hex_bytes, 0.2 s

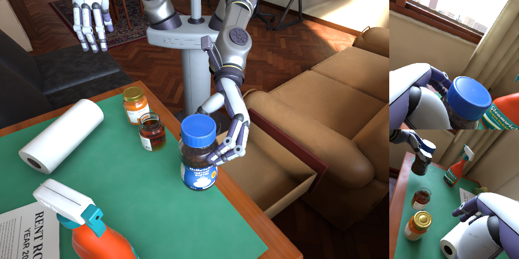R -256 257 637, 0 100 0, 3 0 -100, 106, tips 16 -12 136, 28 115 137, 5 116 138, -18 116 134. L 4 342 303, -66 52 -54, -63 0 78, 72, tips 16 -4 137, 26 -91 138, 6 -94 138, -15 -89 134. Camera 1255, -2 70 71, 100 3 0

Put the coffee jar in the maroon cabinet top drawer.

8008008008008008000008008008008008008008008008008008008007BF7B175C7807DF830767800800800800800800800800800800800800
